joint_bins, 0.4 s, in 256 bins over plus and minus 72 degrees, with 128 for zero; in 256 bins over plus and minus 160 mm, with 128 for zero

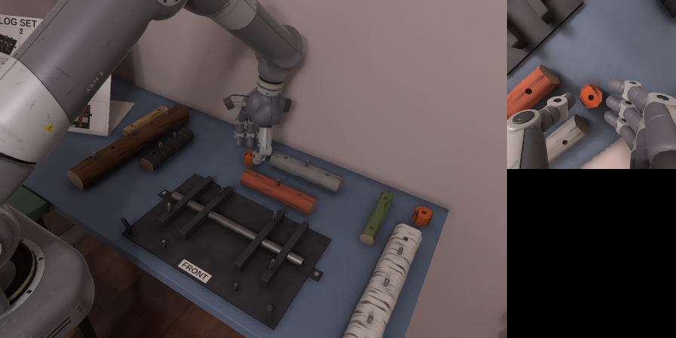R joints 11 48 6 80 -16 69 -74, 679 -46 44, -9 14 -99, 69 72 4, 49, tips 0 -38 175, 30 35 178, 0 35 178, -30 35 178. Torso joints 725. Base. Camera -12 -451 640, 67 39 -64, 53 -85 3

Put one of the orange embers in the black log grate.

128 129 128 129 129 125 129 81 128 130 128 128 126 128 128 126 128 128 126 128 128 128 128 128
